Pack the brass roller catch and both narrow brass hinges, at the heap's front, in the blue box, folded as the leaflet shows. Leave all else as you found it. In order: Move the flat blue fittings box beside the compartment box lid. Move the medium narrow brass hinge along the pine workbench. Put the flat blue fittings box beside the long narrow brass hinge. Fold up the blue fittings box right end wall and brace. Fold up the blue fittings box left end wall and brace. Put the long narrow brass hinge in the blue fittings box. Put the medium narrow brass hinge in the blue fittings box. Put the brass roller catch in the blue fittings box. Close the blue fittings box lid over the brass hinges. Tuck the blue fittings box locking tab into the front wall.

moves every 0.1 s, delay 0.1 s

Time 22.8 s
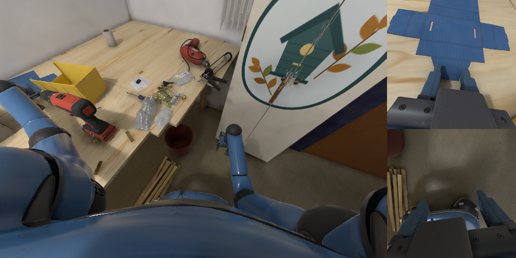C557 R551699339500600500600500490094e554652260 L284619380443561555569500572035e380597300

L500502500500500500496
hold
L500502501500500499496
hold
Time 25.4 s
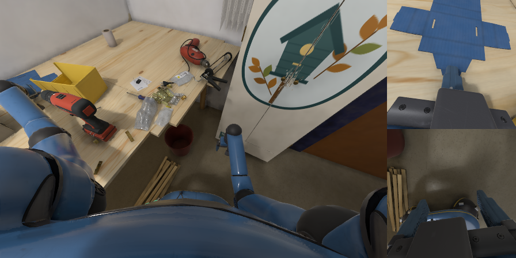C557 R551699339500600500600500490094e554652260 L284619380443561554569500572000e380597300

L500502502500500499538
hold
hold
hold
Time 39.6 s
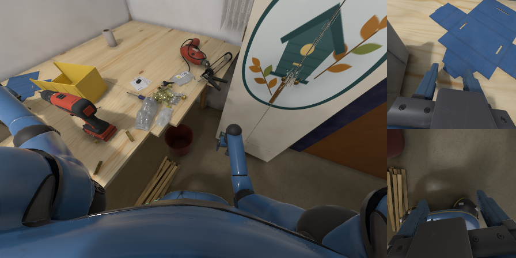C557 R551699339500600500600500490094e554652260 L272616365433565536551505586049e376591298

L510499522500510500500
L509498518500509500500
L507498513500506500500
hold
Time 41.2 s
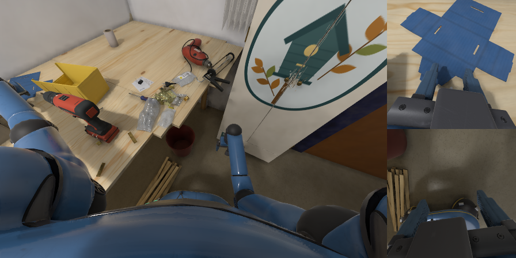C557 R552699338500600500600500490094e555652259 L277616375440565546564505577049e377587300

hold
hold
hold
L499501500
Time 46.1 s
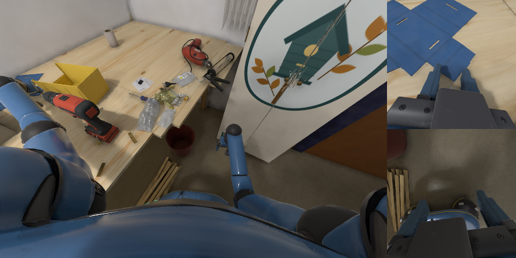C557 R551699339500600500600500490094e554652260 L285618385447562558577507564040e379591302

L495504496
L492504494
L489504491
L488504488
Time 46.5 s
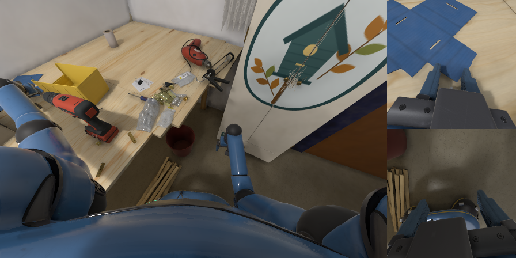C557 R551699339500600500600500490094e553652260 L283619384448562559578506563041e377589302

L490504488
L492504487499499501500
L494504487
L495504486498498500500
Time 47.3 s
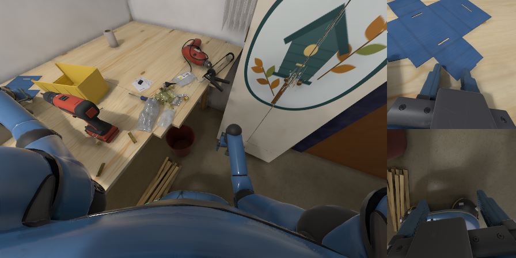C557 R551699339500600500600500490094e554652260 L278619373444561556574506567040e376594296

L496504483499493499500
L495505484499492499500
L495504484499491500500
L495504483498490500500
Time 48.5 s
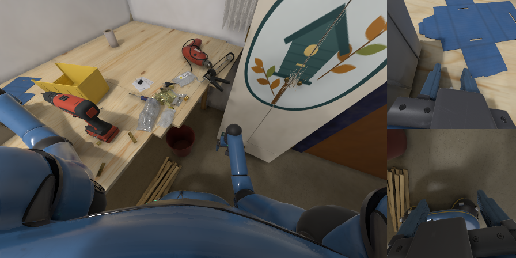C557 R551699339500600500600500490094e554652260 L275618356430564531545506589045e380603295

L509492518501497496540
L507495520502498496527
L506497519502498496500
L504498511501499497500
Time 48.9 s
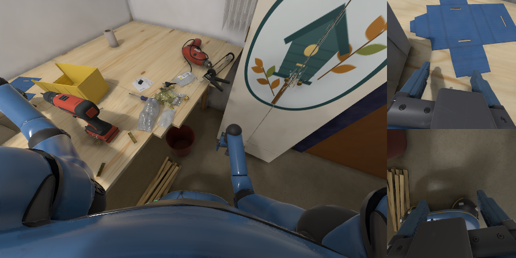C557 R551699339500600500600500490094e554652260 L278615364432567529541502591086e379598299

hold
hold
L500500500
hold
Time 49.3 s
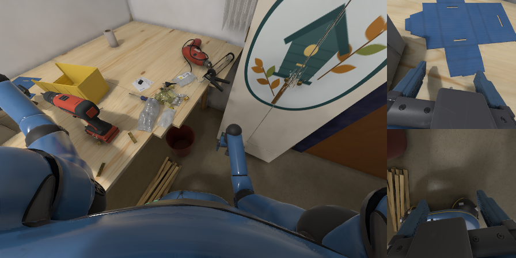C557 R551699339500600500600500490094e554652260 L279615366433568529541500591094e379595301

hold
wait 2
L497500508500501502500
L495500516499503504500
L495501518499504505500
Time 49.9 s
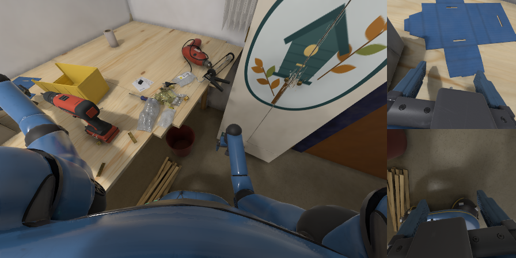C557 R551699339500600500600500490094e554652260 L278615367433568530541501591094e379593302

L495501516500503505500
L496502512500502504500
L497502510500502504500
L498503509501502504500
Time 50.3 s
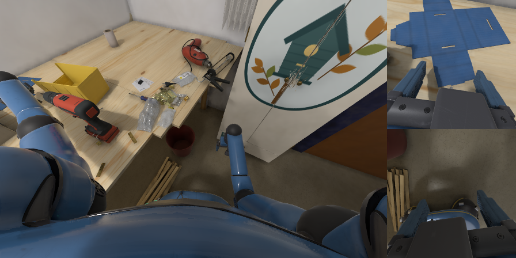C557 R551699339500600500600500490094e554652260 L276616374430563532545505589094e379586304

L498503508501501503500
L499502505
hold
hold
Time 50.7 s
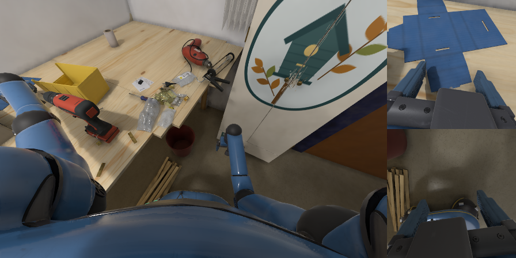C557 R551699339500600500600500490094e554652260 L275617377428560534546506588094e379583306

hold
L500503500
L500505501
L499505500
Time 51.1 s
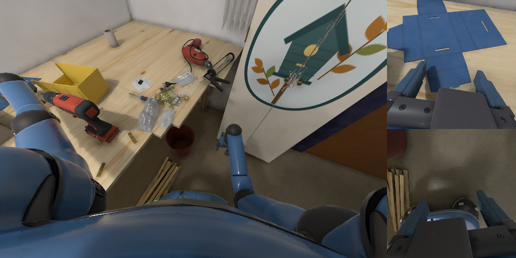C557 R551699339500600500600500490094e554652260 L275618378428560534546506588094e379582306

L498503497500499500500
L496503493500498500500
L495503490499497499500
L494503487499494499500
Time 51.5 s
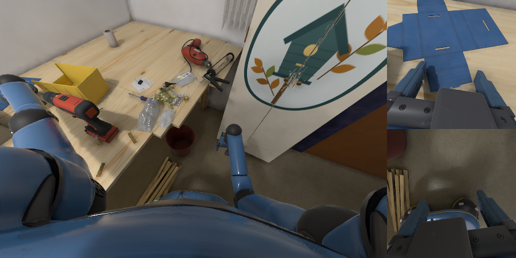C557 R551699339500600500600500490094e553652260 L274619377427560534546505589094e378582306

L496503486499492499500
L498503486499491499500
L499503487499491499500
L499503491
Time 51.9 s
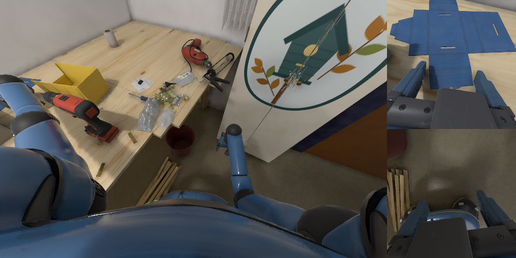C557 R551699339500600500600500490094e554652260 L273619372426561527537504593094e378584305

L499503495499498500500
hold
hold
L499503497500498499500
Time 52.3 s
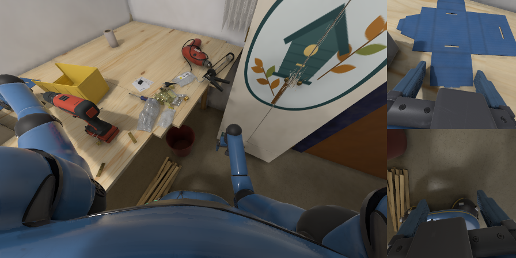C557 R551699339500600500600500490094e554652260 L273619370425561524533503594094e379585305

L499505497501497499500
L499505496501496499500
L499505497501496499500
L498505498
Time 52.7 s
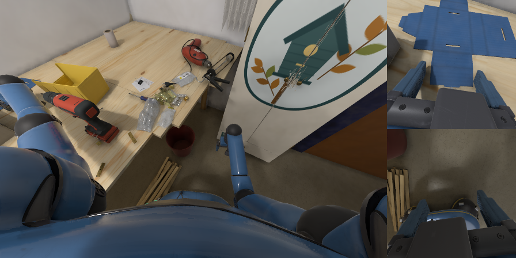C557 R551699339500600500600500490094e553652260 L273619369425562523529501596094e379585305

L499505499500499500500
L499505499
L499505499500500500496
hold
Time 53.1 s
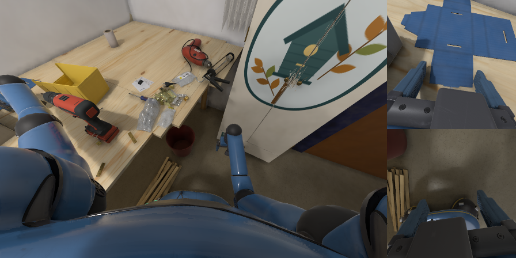C557 R551699339500600500600500490094e553652260 L273619369424561521527500596093e379585305

hold
L499505500500500499496
L499505501500500499496
L500505501500501499496
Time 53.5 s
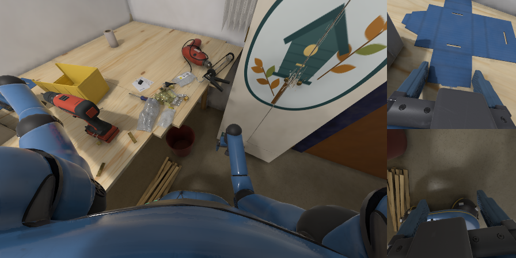C557 R551699339500600500600500490094e553652260 L273619369424561521527500596085e379586305

hold
L500505501500500499496
L500505501500500499505
hold
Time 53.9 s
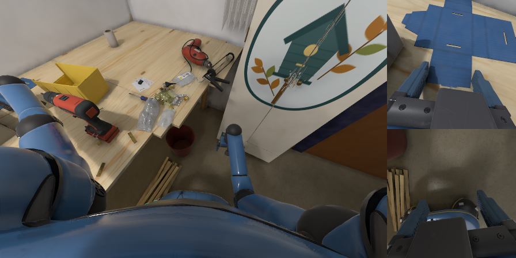C557 R551699339500600500600500490094e553652260 L272619369424561521527500596085e379586305

hold
L505505503499502498500
L511505505499505496500
L516505505498507495500
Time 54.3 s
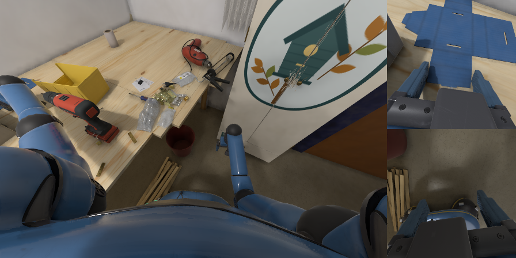C557 R551699339500600500600500490094e553652260 L273619369424562522528500596085e379587305

L519506505498508494500
L519506504497509493500
L518506502497508493500
L518506500496508492500
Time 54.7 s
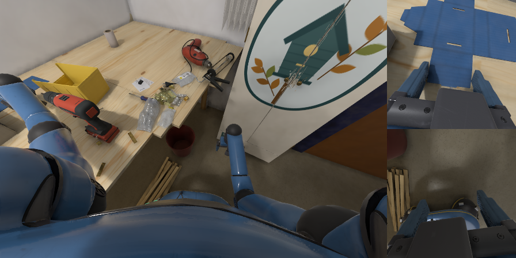C557 R551699339500600500600500490094e553652260 L280619370432568528538500592085e381594303

L517506498496508492500
L515506496495507492500
L514506494495506492500
L515506493494506490500
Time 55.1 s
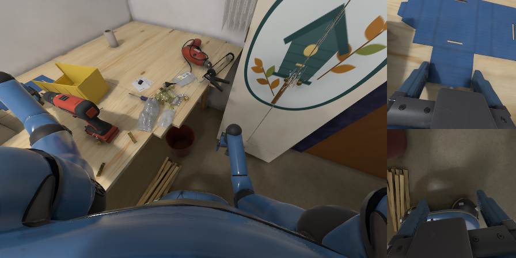C557 R551699339500600500600500490094e553652260 L287620369443576531548500588085e381596302

L515506492494505491500
L515506491494504491500
L515506490494504490500
L514507490493504490500
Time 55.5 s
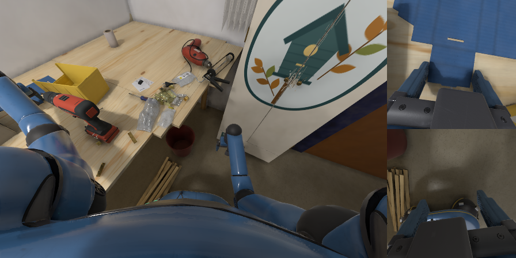C557 R551699339500600500600500490094e553652260 L293620365455585529554500584085e379594301

L514507490493503491500
L514506490494502491500
L512506491495502492500
L507506495497502495500
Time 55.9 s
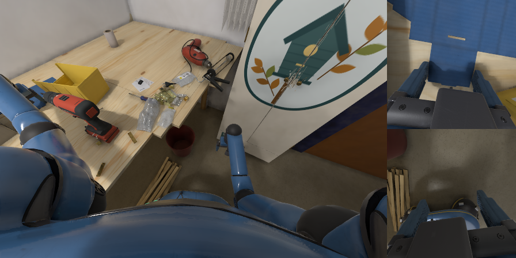C557 R551699339500600500600500490094e553652260 L299621361468592522557500582085e378591301

hold
hold
L501505500499500499500
hold
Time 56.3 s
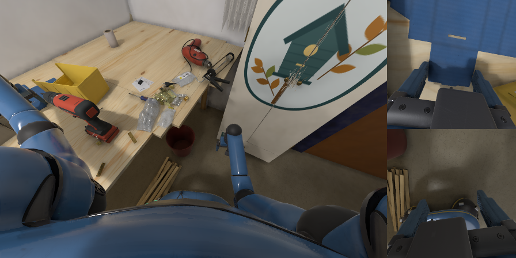C557 R551699339500600500600500490094e553652260 L300621359471594521558500581085e378590301

L501505501
L501505501500500499514
hold
hold
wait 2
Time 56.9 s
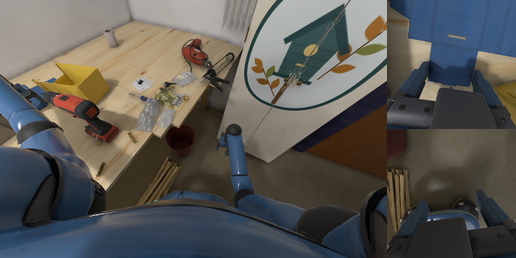C557 R551699339500600500600500490094e553652260 L300621359472594520558500581085e378590301

hold
L499504500500500500500
L495501502
L490497505501500501500
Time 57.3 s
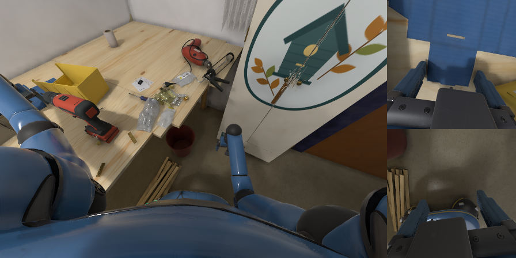C557 R551699339500600500600500490094e553652260 L301621360472594520558500581094e378590302

L487497508501500502500
L488498509501500502500
L492501507
L496504503501500501500
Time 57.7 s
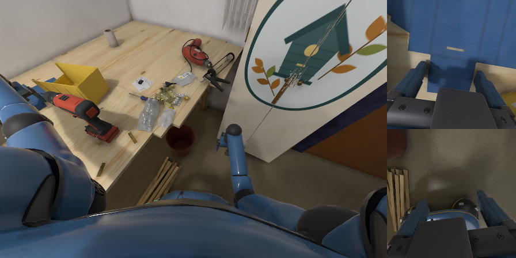C557 R551699339500600500600500490094e554652260 L296620363470593521558500581094e376582302

L498505501
hold
hold
L499505501500500500485
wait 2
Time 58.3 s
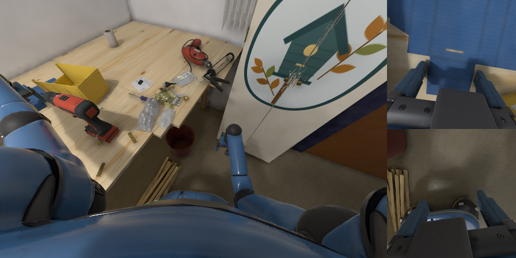C557 R551699339500600500600500490094e553652260 L295621363470593522558500581094e375580303

hold
hold
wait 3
L499501500
L499498500
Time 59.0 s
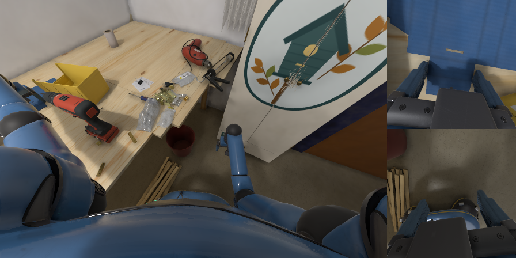C557 R551699339500600500600500490094e553652260 L295621363469593522558500581088e375580303

L500494500
L501489500
L501485500
L500483500
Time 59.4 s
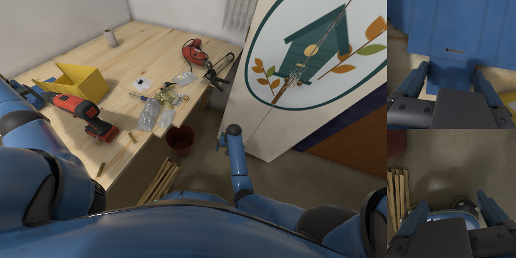C557 R551699339500600500600500490094e554652260 L295618363470593522558500581088e376579303

L500483500
L500484499
L501490499
L500496500
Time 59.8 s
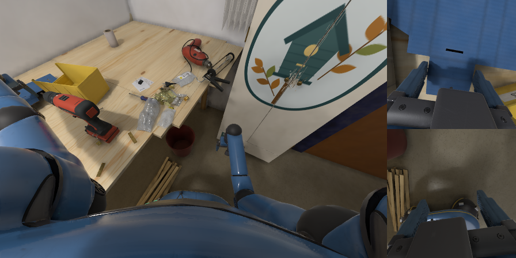C557 R551699339500600500600500490094e554652260 L295611363470593522558500581088e375575303

hold
hold
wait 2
R500499500 L500499500
R500497500e500497500 L500497500e500499500
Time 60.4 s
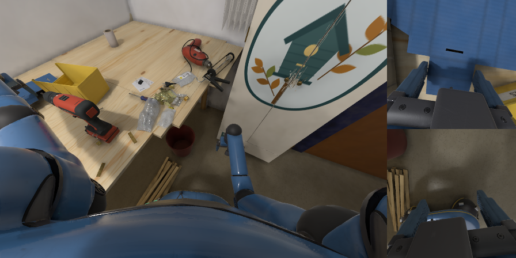C557 R551699339500600500600500490094e554652260 L295611363470593522558500581088e375575303

R500493500e500493500 L500493500e500496500
R500490500e500490500 L500490499e500491500
R500487500e500487500 L500487499e500488500
R500484500e500483500 L500483500e500485500
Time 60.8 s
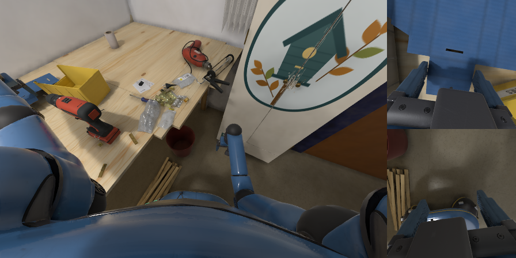C557 R551699339500600500600500490094e554653260 L295611363470593522558500581088e375576303

R500481500e500481500 L500480500e500482500
R500479500e500480500 L500478500e500480500
R500476499e500480500 L500476500e500478500
R500475499e500480500 L500476500e500478500
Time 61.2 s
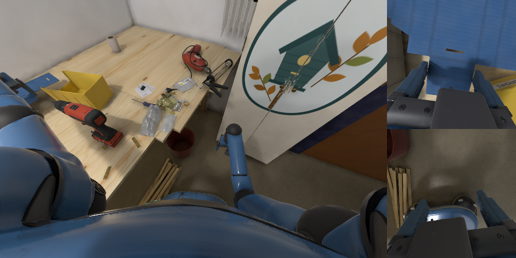C557 R551698339500600500600500490094e554653260 L295610363470593522558500581088e375576303

R500479500e500480500 L501479500e500480500
R500480500e500480501 L500479500e500481500
R501480500e500480500 L500480500e500481500
R501480500e500480500 L500480500e500481500
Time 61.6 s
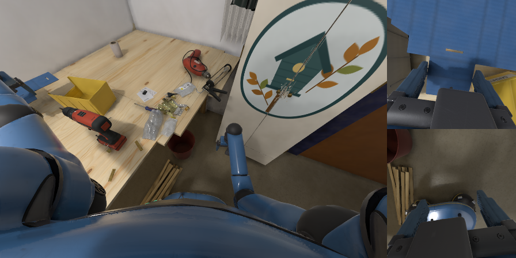C557 R551697339500600500600500490094e554653260 L295609363469593522558500581088e375575303

R500481500e500480500 L500481500e500482500
R500481500e500480500 L500480500e500481500
R500479500e500480500 L500479500e500480500
R500480500e500480500 L500480499e500481500
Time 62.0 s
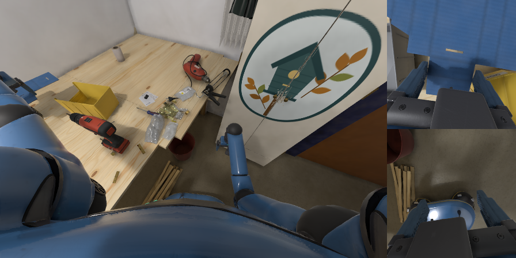C557 R551698339500600500600500490094e554653260 L295609363470593522558500581088e375575303

R500481500e500480500 L500481499e500482500
R500480500e500480500 L500479500e500480500
R500480500e500480500 L500479500e500480500
R500480500e500480500 L500480500e500481500
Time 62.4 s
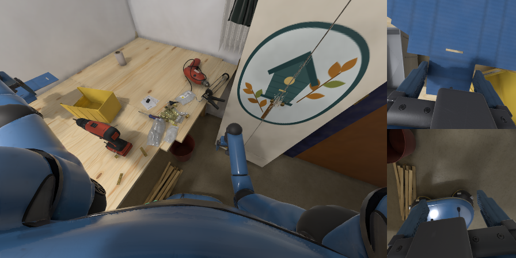C557 R551697339500600500600500490094e554653260 L295609363470593522558500581088e375575303

R500481499e500480500 L500481500e500482500
R500481499e500480500 L500481500e500481500
R500479500e500480500 L500479500e500480500
R500479500e500480500 L500478500e500480500
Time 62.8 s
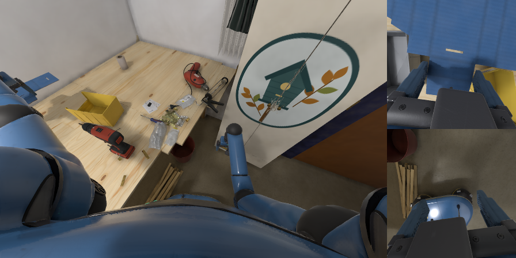C557 R551698339500600500600500490094e554653260 L295609363470593522558500581088e375575303

R500480500e500480500 L500479500e500481500
R500481500e500480500 L500480500e500482500
R500481500e500480500 L500481500e500482500
R500479500e500480500 L500479499e500481500
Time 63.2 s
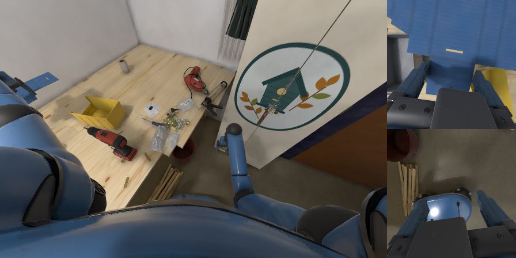C557 R551698339500600500600500490094e554653260 L295609363469593522558500581088e375575303

R500479500e500480500 L500480499e500481500
R501479500e500480500 L500479500e500480500
R501481500e500480500 L500480500e500481500
R500480500e500480500 L500479500e500481500
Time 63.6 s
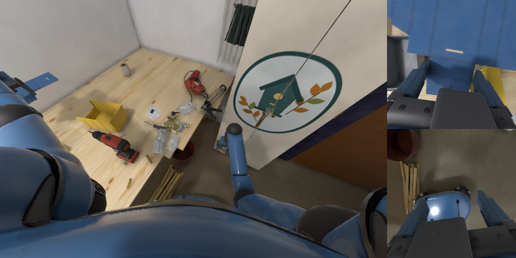C557 R551697339500600500600500490094e554653260 L295609363470593522558500581088e375575303

R500481500e500480500 L500481500e500482500
R500481500e500480500 L500481500e500481500
R500479499e500480500 L500479500e500480500
R500479499e500480500 L500479500e500481500
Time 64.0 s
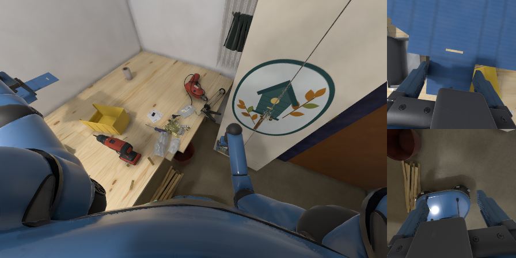C557 R551698339500600500600500490094e554653260 L295609363470593522558500581088e375575303

R500480500e500480500 L501480499e500481500
R500481500e500480500 L500480500e500481500
R500481500e500480500 L500480500e500481500
R500480500e500480500 L500479500e500481500
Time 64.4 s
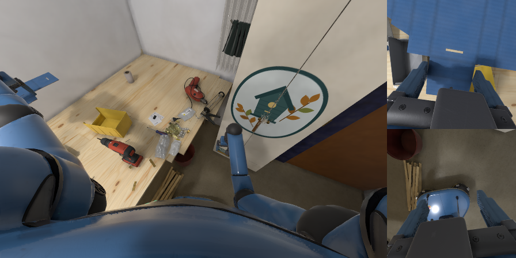C557 R551698339500600500600500490094e554653260 L295609363470593522558500581088e375575303

R500479500e500480500 L500480500e500481500
R500480500e500480500 L500481500e500481500
R500482499e500480499 L500482499e500482500
R500486499e500480499 L500485499e500484500
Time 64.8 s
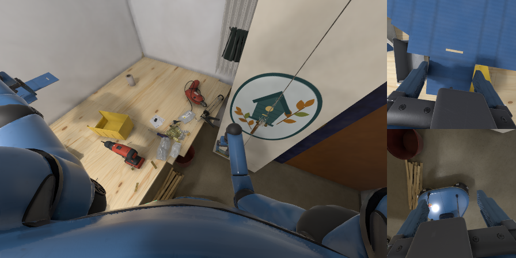C557 R551698339500600500600500490094e554653260 L295609363470593522558500581088e375575303

R500489500e500485499 L500488500e500488500
R500492500e500491500 L500491500e500492500
R501495500e500496500 L500495500
hold
